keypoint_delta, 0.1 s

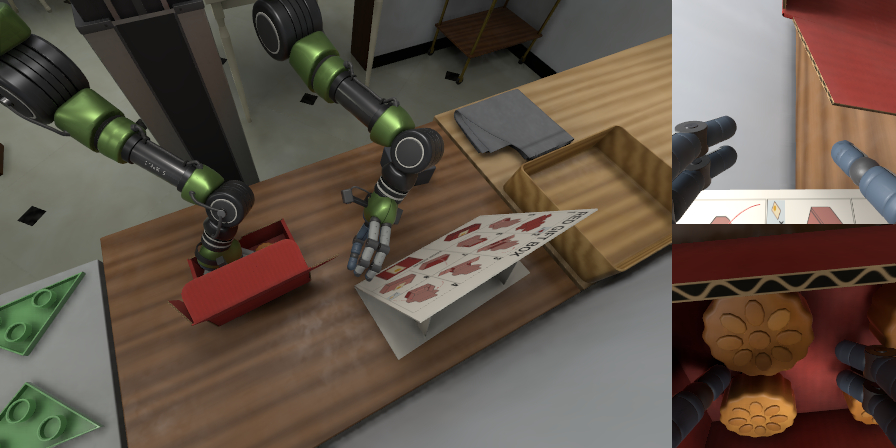R -211 714 221, 16 96 -22, 87 -3 48, 73, tips 0 -47 146, 12 43 146, -12 44 147. L 60 540 197, -35 39 -85, -18 86 47, 66, tips 0 42 145, 12 -41 146, -12 -41 147. Base. Camera 736, 3 88 47, 100 -3 0

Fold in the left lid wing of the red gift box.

R496516499506501504498500500t500504501i500504503m500500500 L501500499498505502500497497t500500500i500500500m500500500 B500500500
